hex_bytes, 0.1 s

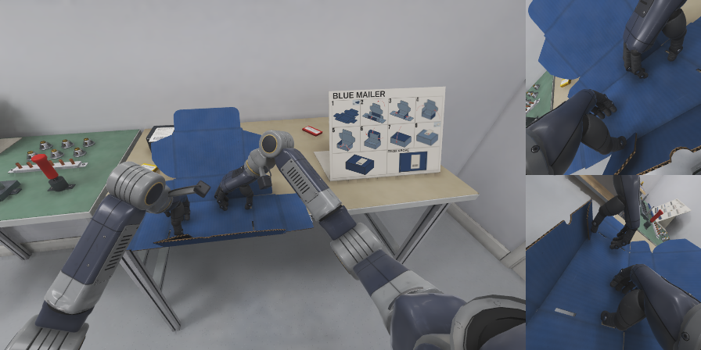R -80 483 457, 0 100 1, -100 0 2, 50, tips 15 14 124, 21 80 125, 4 80 125, -13 80 121, -27 82 109. L -213 469 374, 1 99 -12, 13 -12 -98, 50, tips 15 -14 125, 21 -79 126, 4 -79 125, -13 -80 122, -27 -82 109. Base. Camera 1360, 0 62 78, 100 0 0

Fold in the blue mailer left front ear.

80080080080080080075C8008008008008008008008008008008008008008008007F47A17E883E80780078E800800800800800800800800800800800800800800800800800800
